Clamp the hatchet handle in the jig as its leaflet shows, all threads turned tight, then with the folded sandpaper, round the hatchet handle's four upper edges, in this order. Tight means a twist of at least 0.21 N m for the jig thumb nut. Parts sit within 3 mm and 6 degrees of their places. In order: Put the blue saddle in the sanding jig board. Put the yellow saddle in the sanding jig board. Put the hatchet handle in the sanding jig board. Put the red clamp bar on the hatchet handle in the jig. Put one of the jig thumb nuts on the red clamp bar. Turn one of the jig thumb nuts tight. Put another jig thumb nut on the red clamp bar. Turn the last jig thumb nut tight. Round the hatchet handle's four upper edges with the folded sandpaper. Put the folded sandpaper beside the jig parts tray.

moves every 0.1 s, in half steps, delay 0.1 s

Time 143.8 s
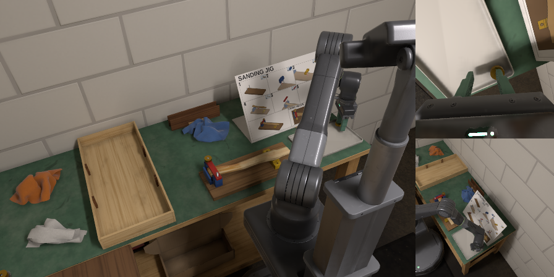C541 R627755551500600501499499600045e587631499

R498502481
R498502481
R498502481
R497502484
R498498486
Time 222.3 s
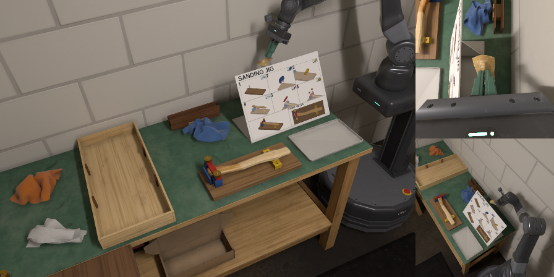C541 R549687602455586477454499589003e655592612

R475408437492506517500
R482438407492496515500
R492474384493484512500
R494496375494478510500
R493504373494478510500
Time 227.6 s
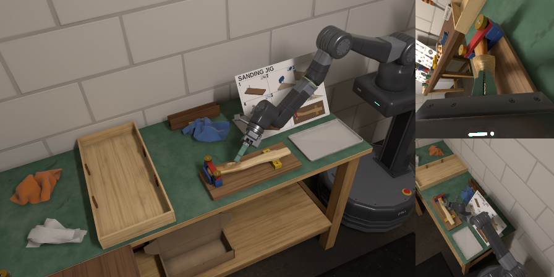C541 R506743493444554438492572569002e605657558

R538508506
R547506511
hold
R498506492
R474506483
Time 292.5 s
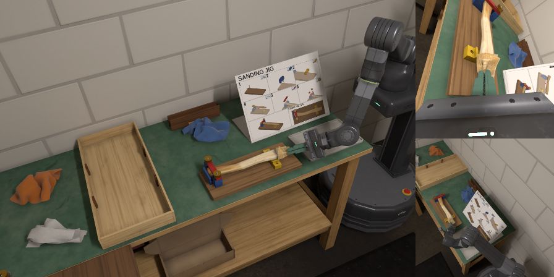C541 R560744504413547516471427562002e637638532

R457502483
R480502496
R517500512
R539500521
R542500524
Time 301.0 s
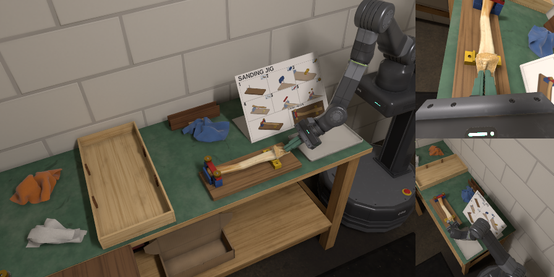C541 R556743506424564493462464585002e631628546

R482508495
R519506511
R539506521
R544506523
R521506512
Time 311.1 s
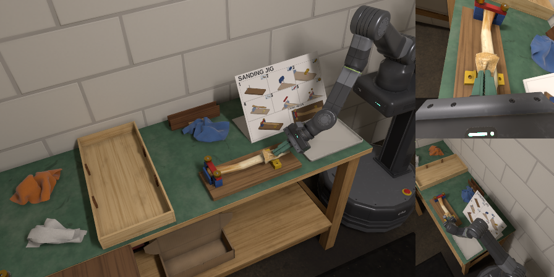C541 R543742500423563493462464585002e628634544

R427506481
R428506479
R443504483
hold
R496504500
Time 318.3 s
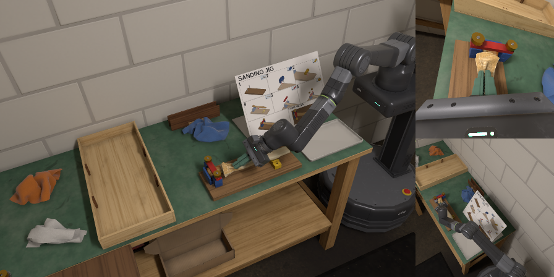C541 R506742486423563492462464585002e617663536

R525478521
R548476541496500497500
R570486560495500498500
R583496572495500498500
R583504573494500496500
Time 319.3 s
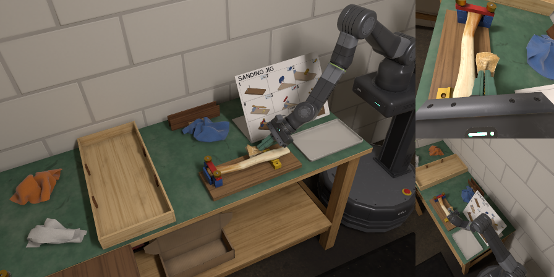C541 R532744509426566489461471587002e620635553

R503510496
R506504493
R507500492
R505498496
R503498496
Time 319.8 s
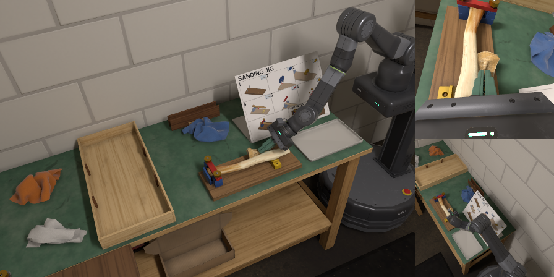C541 R533745508426566489462471588002e620636551

hold
hold
R507476506498502501500
R519456511496508502500
R552454522493522499500
R586464528488538499500
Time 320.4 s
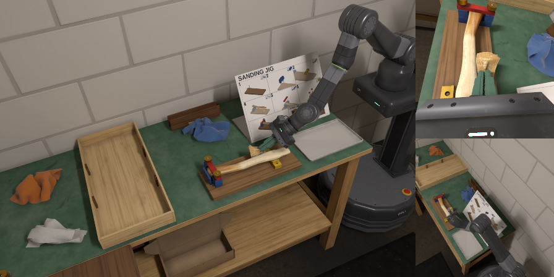C541 R536739509425565491466472590002e626629551

R608476533485548501500
R616488536485552501500
R620504538485552501500
R623516541485552501500
R623526541485552501500
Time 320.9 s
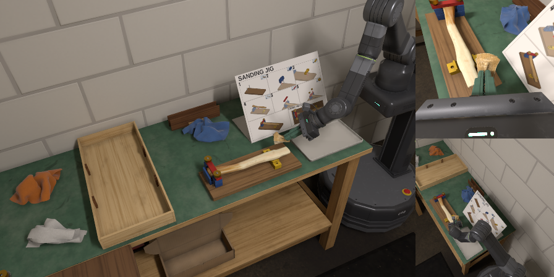C541 R566736518426566515508487599002e643620543

R623530539485552501500
R617536537485552501500
R606542536487548500500
R572554526491532500500
R537562513497514499500
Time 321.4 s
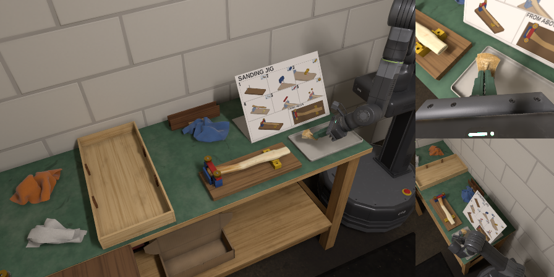C541 R596746527437569536550500587002e654623532

R514552507
R506532504499502498500
R504514503
hold
R501500502
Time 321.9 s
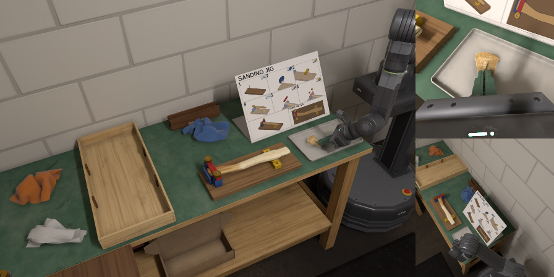C541 R599756528439570538553500585002e653629527

hold
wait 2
R501498502498500501528
hold
R502498504500500500500
hold
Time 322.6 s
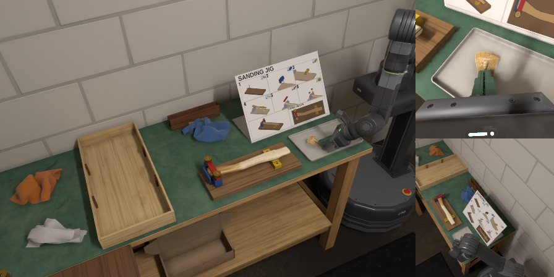C541 R599756528439570538553500585002e653629527

hold
hold
hold
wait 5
R503486501499500498500
R508468498496500495500
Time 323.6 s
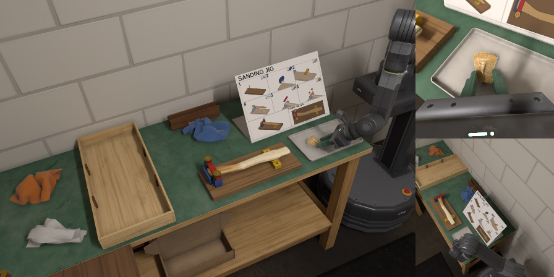C541 R599755528439570538553500585030e653628528

R514444493494500492500
R520422491492500488500
R522406490490500485500
R522400490490500483500
R521402488490500483500
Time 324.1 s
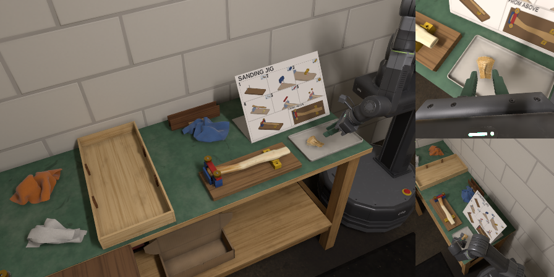C541 R604734525448580532553500585030e664609542

R521408488490500485500
R519424493491502486500
R514446496493502490500
R506468499497500495500
R502486499
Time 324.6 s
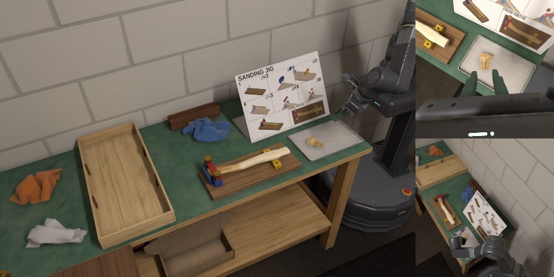C541 R608716523457587526553501585030e672598555

hold
hold
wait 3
R500500504
hold
R499498503
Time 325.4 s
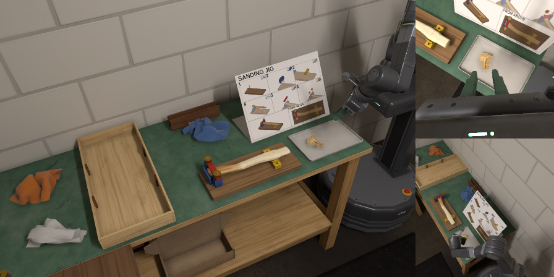C541 R608716522457587526553500585030e672598555

hold
hold
hold
hold
hold
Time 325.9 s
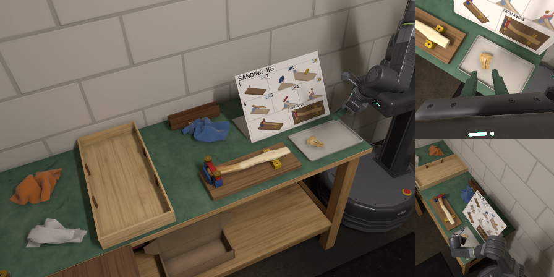C541 R608716522457587526553500585030e672598555

hold
hold
hold
hold
hold
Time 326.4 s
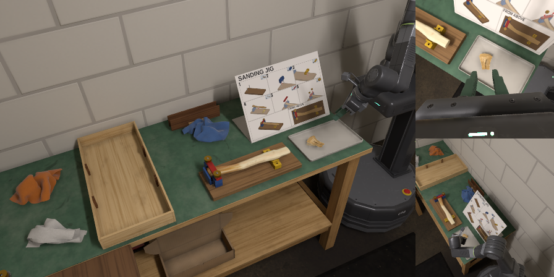C541 R608716522457587526553500585030e672598555

done
